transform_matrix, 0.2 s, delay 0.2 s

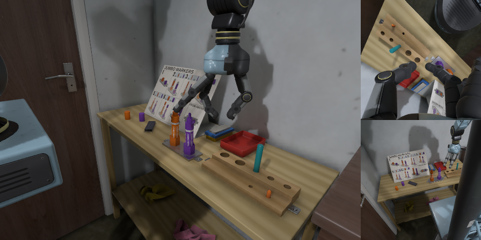R 575 -150 1005, 3 -2 -100, -58 82 -3, 21, tips 0 -23 176, 30 124 157, 0 21 178, -30 121 160. Camera 134 -455 1179, 63 69 -36, 74 -67 1
matrix: -0.816 -0.578 0.025 0.575 -0.578 0.816 -0.016 -0.150 -0.011 -0.028 -1.000 1.005; gripper: 0.021; thumb: 0.000 -0.023 0.176; index: 0.030 0.124 0.157; middle: 0.000 0.021 0.178; ring: -0.030 0.121 0.160

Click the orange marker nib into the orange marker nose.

matrix: -0.823 -0.567 0.010 0.571 -0.567 0.823 -0.009 -0.257 -0.003 -0.013 -1.000 0.969; gripper: 0.022; thumb: 0.000 -0.024 0.176; index: 0.030 0.124 0.158; ring: -0.030 0.127 0.156
